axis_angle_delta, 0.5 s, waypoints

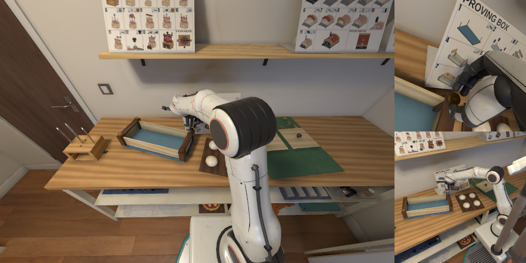R 682 197 1016, -1 -1 -100, 91 -41 0, 30, tips 21 40 177, 34 92 178, 9 92 177, -14 57 92, -30 57 82. Base. Head 0 44. Camera 24 157 1615, 72 0 -70, 0 -100 0

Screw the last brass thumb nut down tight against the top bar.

position: 0.0 -0.1 -0.7; rotation: 0.03 0.00 1.00 26.9; gripper: 2.0; thumb: 0.0 0.6 0.0; index: -0.1 -0.3 0.0; middle: 0.0 -0.4 0.0; ring: 0.0 0.0 0.1; little: 0.0 0.0 0.2
base: 0.0 0.0 0.0
